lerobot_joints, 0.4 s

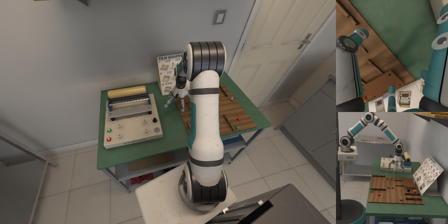R joints 23 35 98 0 47 -10, 571 -219 109, -1 0 -100, 97 -22 -1, 146, tips 0 -81 146, 113 -37 129, 48 65 147, -48 65 147, -112 -36 130. Torso joints 697. Base. Camera 11 151 819, 57 -29 -77, -45 -89 0
{"j1.pos": 23.2, "j2.pos": 35.2, "j3.pos": 98.1, "j4.pos": 0.0, "j5.pos": 47.0, "j6.pos": -10.2, "grip.pos": 92, "thumb_x.pos": 0.0, "thumb_y.pos": -81.3, "thumb_z.pos": 146.5, "index_x.pos": 112.6, "index_y.pos": -36.5, "index_z.pos": 129.2, "middle_x.pos": 47.7, "middle_y.pos": 65.2, "middle_z.pos": 146.7, "ring_x.pos": -47.6, "ring_y.pos": 65.1, "ring_z.pos": 146.7, "little_x.pos": -111.5, "little_y.pos": -36.2, "little_z.pos": 130.4, "t1.pos": 697.2, "forward.pos": 0.0, "left.pos": 0.0, "turn_left.pos": 0.0}

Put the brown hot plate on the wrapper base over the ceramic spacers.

{"j1.pos": 27.8, "j2.pos": 40.6, "j3.pos": 88.9, "j4.pos": -0.1, "j5.pos": 50.4, "j6.pos": -15.2, "grip.pos": 93, "thumb_x.pos": 0.0, "thumb_y.pos": -81.2, "thumb_z.pos": 146.5, "index_x.pos": 113.0, "index_y.pos": -36.9, "index_z.pos": 128.7, "middle_x.pos": 47.9, "middle_y.pos": 65.5, "middle_z.pos": 146.6, "ring_x.pos": -47.8, "ring_y.pos": 65.5, "ring_z.pos": 146.6, "little_x.pos": -113.4, "little_y.pos": -36.8, "little_z.pos": 128.5, "t1.pos": 697.2, "forward.pos": 0.0, "left.pos": 0.0, "turn_left.pos": 0.0}
